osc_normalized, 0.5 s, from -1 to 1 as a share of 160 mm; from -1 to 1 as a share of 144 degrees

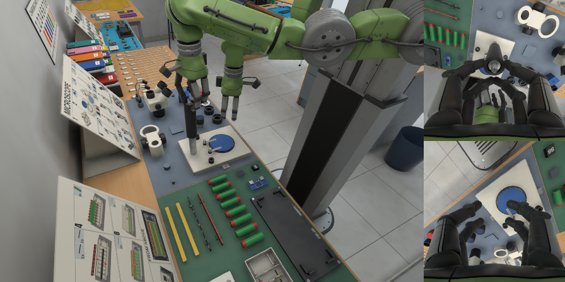R 319 -140 129, 2 0 -100, 55 84 1, 42, tips 19 -29 147, 18 29 147, -18 29 146, -18 -29 147. L 464 -109 236, -1 0 -100, 25 -97 0, 29, tips 19 22 146, 18 -23 146, -18 -6 146, -18 4 146. Base. Camera 649 419 614, -30 -65 -70, -91 42 0

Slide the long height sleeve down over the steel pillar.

[0.000, 0.000, 0.000, 0.000, 0.000, 0.000, 0.33, 0.000, 0.000, 0.000, 0.000, 0.000, 0.000, 0.000, 0.000, 0.000, 0.000, 0.000, 0.000, -0.001, 0.003, -0.357, 0.000, 0.000, 0.000, 0.78, 0.000, 0.000, 0.000, 0.000, 0.000, 0.000, 0.000, 0.000, 0.000, 0.000, 0.000, 0.000, 0.000, 0.000, 0.000]
